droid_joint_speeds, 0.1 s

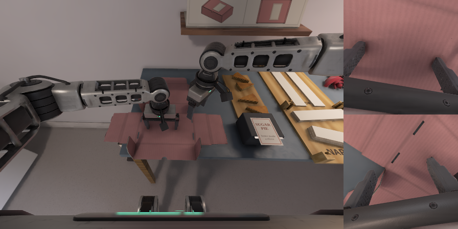R joints 91 32 -104 99 92 -74 18, 431 -98 101, -3 6 -100, -75 65 6, 82. L joints 69 21 -93 94 69 -82 74, 405 42 16, 0 1 -100, 2 100 1, 110. Torso joints 404. Base. Head 0 53. Camera 114 0 488, 60 0 -80, 0 -100 0

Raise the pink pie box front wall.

[-0.05, -0.18, 0.04, -0.48, 0.03, -0.08, -0.99, 0.26, -0.06, -0.03, -0.02, -0.11, -0.04, 0.06, -0.05, 0.00, -0.003, 0.000, 0.000, 0.00, 0.00, 0.00]
